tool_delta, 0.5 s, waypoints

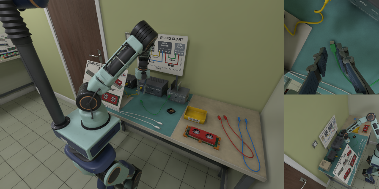R -20 591 923, -8 100 -2, 96 9 28, 24. Base. Camera 1527, -1 56 83, 100 2 0

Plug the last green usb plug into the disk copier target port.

R475500559508513502499 B500500500
